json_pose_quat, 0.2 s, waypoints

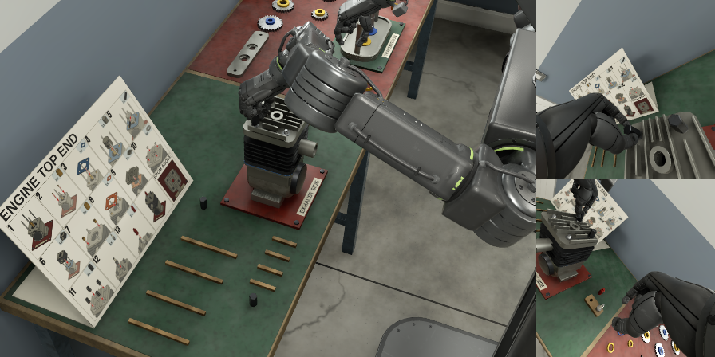R 454 -289 1072, 0 0 -100, 97 26 0, 15, tips 13 20 104, 13 59 105, 5 36 62, -8 34 55, -18 33 50. L 566 -15 1042, 2 2 -100, -90 -44 -3, 4, tips 15 -27 104, 13 -51 105, 6 -38 58, -8 -35 52, -18 -34 47. Base. Camera 150 930 1954, 26 -63 -73, -92 -38 1
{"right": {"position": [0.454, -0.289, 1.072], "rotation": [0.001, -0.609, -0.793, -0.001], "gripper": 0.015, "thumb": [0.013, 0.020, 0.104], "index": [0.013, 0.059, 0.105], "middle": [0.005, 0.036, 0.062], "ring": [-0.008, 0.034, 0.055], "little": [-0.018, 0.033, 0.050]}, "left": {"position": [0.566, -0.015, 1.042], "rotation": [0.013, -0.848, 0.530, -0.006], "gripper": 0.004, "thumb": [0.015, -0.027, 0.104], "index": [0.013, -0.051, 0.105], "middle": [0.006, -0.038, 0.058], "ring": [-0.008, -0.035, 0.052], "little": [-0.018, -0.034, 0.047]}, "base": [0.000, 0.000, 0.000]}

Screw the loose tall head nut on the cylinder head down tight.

{"right": {"position": [0.455, -0.289, 1.072], "gripper": 0.014, "thumb": [0.012, 0.020, 0.104], "index": [0.012, 0.058, 0.105], "middle": [0.005, 0.037, 0.062]}, "left": {"gripper": 0.000, "thumb": [0.012, -0.040, 0.101], "index": [0.015, -0.038, 0.102], "middle": [0.006, -0.038, 0.057], "ring": [-0.008, -0.035, 0.051]}}
